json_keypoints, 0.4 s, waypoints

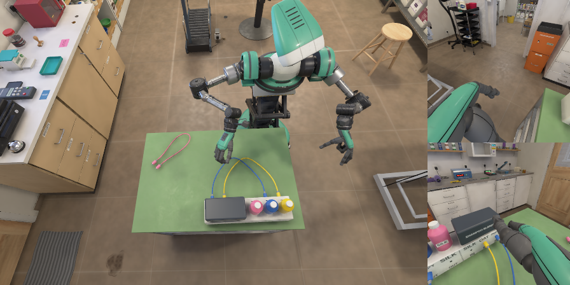R 599 -335 212, 49 32 -81, 60 -80 5, 0, tips 64 95 79, 23 80 105, 4 84 111, -13 79 106, -31 68 92. L 601 152 198, 34 -49 -80, -70 -70 13, 96, tips 15 12 123, 23 -104 125, 6 -106 126, -10 -40 66, -22 -39 60. Base. Camera 962 -384 1120, -45 -4 -89, 3 100 -6
{"right": {"points": [540.1, -373.0, 308.9, 593.5, -326.7, 211.3, 605.5, -342.7, 212.4], "thumb": [64.0, 95.3, 79.5], "index": [23.2, 80.2, 104.6], "middle": [4.4, 84.1, 111.1], "ring": [-13.5, 78.7, 106.3], "little": [-31.5, 68.4, 91.5]}, "left": {"points": [559.7, 210.3, 294.2, 560.3, 111.0, 205.3, 641.8, 192.2, 190.8], "thumb": [14.9, 12.3, 122.7], "index": [23.4, -103.9, 124.9], "middle": [6.5, -106.3, 125.5], "ring": [-10.2, -40.1, 66.4], "little": [-21.7, -39.0, 60.2]}, "base": [0.0, 0.0, 0.000]}

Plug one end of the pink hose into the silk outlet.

{"right": {"points": [538.2, -375.4, 307.3, 592.9, -329.1, 210.5, 604.8, -345.1, 211.7], "thumb": [64.9, 95.3, 79.8], "index": [23.2, 80.3, 104.6], "middle": [4.5, 83.8, 111.0], "ring": [-13.5, 78.6, 106.2], "little": [-31.5, 68.3, 91.5]}, "left": {"points": [559.7, 207.6, 294.7, 560.5, 108.7, 205.3, 641.9, 190.1, 191.2], "thumb": [15.6, 11.9, 122.9], "index": [23.5, -105.7, 124.7], "middle": [6.6, -105.6, 125.0], "ring": [-10.3, -40.1, 66.4], "little": [-21.4, -39.1, 60.0]}, "base": [-7.1, -43.6, 0.011]}
